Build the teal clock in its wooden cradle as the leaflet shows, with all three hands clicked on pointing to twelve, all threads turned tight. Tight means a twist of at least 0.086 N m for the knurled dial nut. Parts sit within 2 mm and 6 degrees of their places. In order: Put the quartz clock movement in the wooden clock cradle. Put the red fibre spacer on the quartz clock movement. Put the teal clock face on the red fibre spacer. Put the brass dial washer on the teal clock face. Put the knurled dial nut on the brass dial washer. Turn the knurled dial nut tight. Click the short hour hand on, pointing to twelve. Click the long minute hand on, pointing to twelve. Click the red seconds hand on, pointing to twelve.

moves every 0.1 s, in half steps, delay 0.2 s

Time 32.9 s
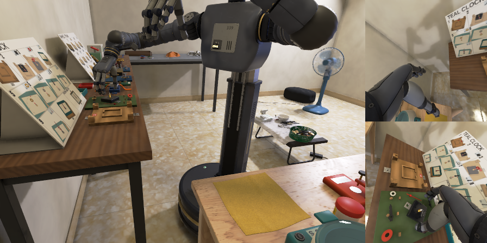C523 R420563475500600500465500406074t515502625i524591625m506591625r490540566l478539560e438519578 L489504385500600500569500572096t515512623i521394624m504394625r487393622l472396602e572500386

R500528500
R502514500
hold
hold
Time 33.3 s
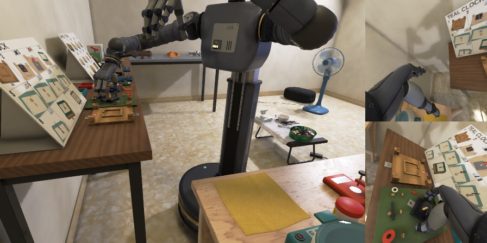C523 R420570475500600500465500406074t515502625i524591625m506591625r490540566l478539560e438521578 L489504385500600500569500572096t515512623i521394624m504394625r487393622l472396602e572500386

R500500500
Rt500503500i500496500m501496500
Rt500504500i500495500m501495500
Ri500495500m500495500
Rt500503500i500495500m500495500
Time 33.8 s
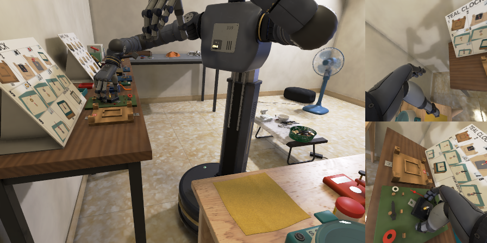C523 R420570475500600500465500406070t515504625i524589625m506589625r490540566l478539560e439521578 L489504385500600500569500572096t515512623i521394624m504394625r487393622l472396602e572500386

Rt500503500i500495500m500495500
Rt500503500i500495500m500495500
Rt500504500i500495500m500495500
Rt500504500i500495500m500495500
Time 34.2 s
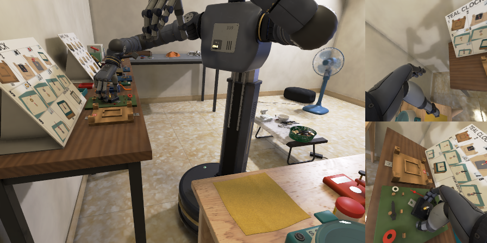C523 R420570475500600500465500406060t515508625i524583625m506582625r490540566l478539560e439521578 L489504385500600500569500572096t515512623i521394624m504394625r487393622l472396602e572500386

Rt500504500i500495500m500495500
Rt500501500i500499500m500499500
Rt500509500i499497500m500497499r500500499l501500499
Rt501518498i499493499m500493498r500500497l501500497
R500498500t501523496i499490498m500490497
R500488500t501521497r500500497l501500497
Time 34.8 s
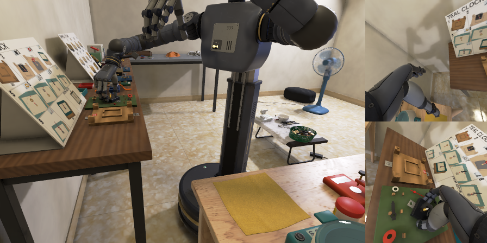C523 R420570475500600500465500406052t515511625i524578626m506578625r490540566l479539559e439521578 L489504385500600500569500572096t515512623i521394624m504394625r487393622l472396602e572500386

R500478500t501522496i499487498m499487497r500500497l501500497
R500470500r500500497
R500466500r500500497l500500498
R500470500500500498500t502524496m500489497r500501497l500500498
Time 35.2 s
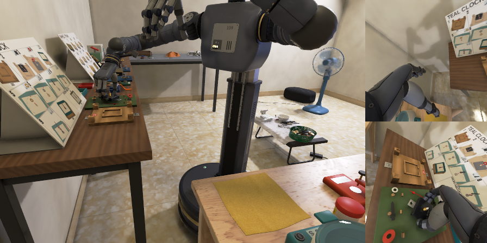C523 R420568475500600500465500406051t515512624i524578625m507578625r490540562l479539556e438520578 L489504385500600500569500572096t515512623i521394624m504394625r487393622l472396602e572500386

R500478500
Ri499489498r500501498l500501498
hold
hold
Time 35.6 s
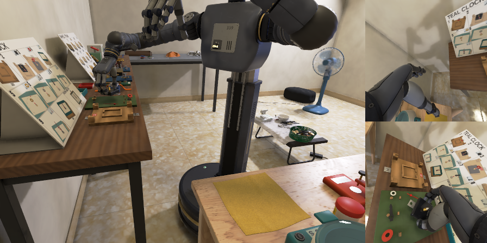C523 R420562475500600500465500406050t515511624i524577625m507577625r490540558l479539553e438519578 L489504385500600500569500572096t515512623i521394624m504394625r487393622l472396602e572500386

Rr500501499l500501499
hold
hold
R502500500r499501499l500501499
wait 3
R503500492500514500500
R506500482500530500500
